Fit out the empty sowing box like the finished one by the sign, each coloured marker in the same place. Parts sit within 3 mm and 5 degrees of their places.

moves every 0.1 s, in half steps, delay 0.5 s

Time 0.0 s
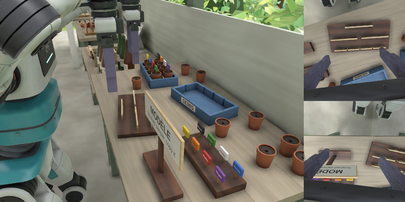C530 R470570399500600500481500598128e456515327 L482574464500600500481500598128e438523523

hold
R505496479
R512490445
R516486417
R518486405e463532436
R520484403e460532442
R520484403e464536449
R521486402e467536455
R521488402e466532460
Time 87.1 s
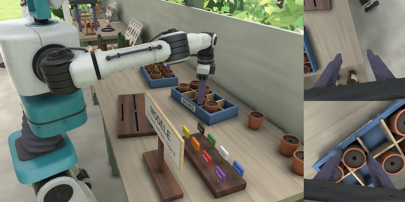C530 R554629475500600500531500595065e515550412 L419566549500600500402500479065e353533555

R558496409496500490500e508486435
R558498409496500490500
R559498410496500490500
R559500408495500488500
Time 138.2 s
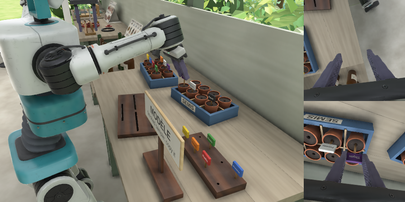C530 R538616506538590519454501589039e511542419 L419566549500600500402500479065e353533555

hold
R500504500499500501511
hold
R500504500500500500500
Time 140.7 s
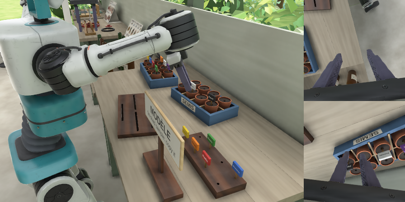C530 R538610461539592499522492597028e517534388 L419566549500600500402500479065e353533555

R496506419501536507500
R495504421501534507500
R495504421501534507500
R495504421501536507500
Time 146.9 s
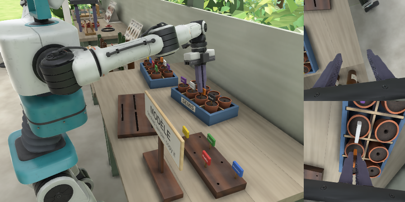C530 R554620475511597478589500546007e509549425 L419566549500600500402500479065e353533555

hold
R500484500
R500454500
R498442486501508501532
R493456463500522503500
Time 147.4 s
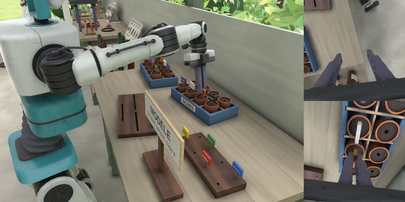C530 R554620475511597478589500546022e509549425 L419566549500600500402500479065e353533555

R491476443498532504500
R490492433498536504500e524478440
R489498429497536503500
R486502429497536503500
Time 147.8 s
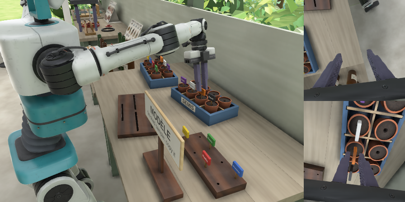C530 R554613475511597479589500545032e509545424 L420566549500600500402500479065e353533555

R486504429497536506500
R489504429497536506500
R489504429497534503500
R487502430497534503500
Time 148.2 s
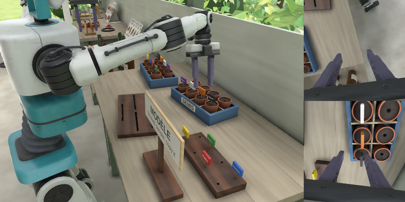C530 R552608462503597476598502522054e514540411 L420566549500600500402500479065e353533555

R487502430496536504500
R489504429496536504500
R489504429496534504500
R487504430496534504500
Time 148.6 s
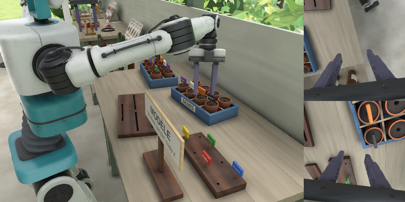C530 R549609446494597475600505494054e518539395 L420566549500600500402500479065e353533555

R489504432496536504500
R489502432494536503500
R487502430494534503500
R487504430494534503500
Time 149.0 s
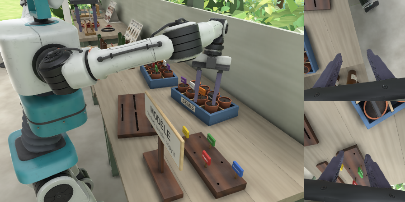C530 R547610430485596475594506467054e518540381 L420566549500600500402500479065e353533555

R490504430494536503500
R490504430494536503500
R489502432494534503500
R489502432494534503500
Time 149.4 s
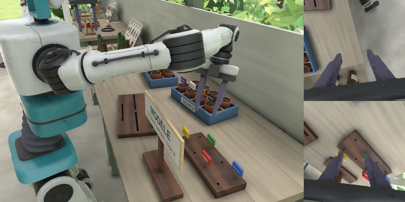C530 R544611415477595477582506443054e516541367 L420566549500600500402500479065e353533555

R489506432493534504500
R490510433491534502500e476508457
R494514443493530501500
R493518460496524501500
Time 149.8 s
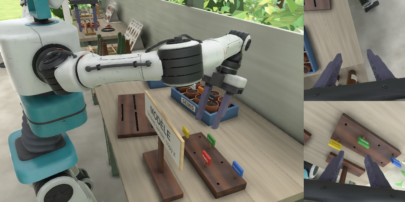C530 R542612399469593481563505422054e512544354 L420566549500600500402500479065e353533555

R495518477496516501500
hold
R501502499
hold
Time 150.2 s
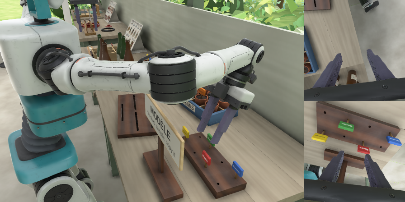C530 R539613384463592486540502408054e507546344 L420566549500600500402500479065e353533555

hold
R501524501500498500500
R503548503500496500500
R503550500
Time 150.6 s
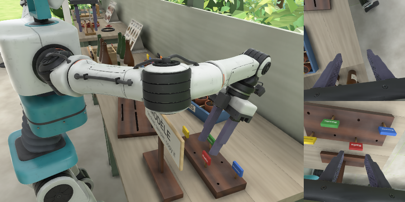C530 R539616380461591487531500405054e506548342 L420566549500600500402500479065e353533555

R503540500500500500460
R500526500501500499460
R500512500501500499460
R500504500
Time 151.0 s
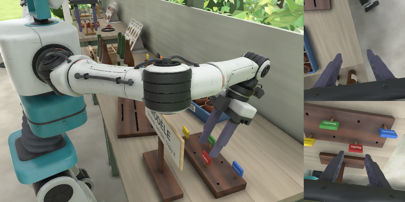C530 R539621380461591487532500405054e507549343 L419566549500600500402500479065e353533555

R500500500500500500460
hold
hold
hold
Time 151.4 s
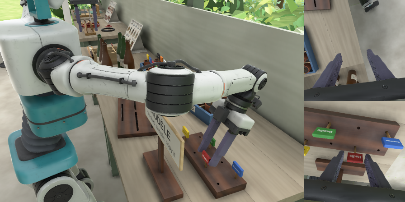C530 R539627380462591487532500405040e508550343 L419566549500600500402500479065e353533555

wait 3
R500468500
R500436500500498500500
R500432503500484500500
R501444504499470501500e504474513
R504450510499464501500
R505452517500462500500
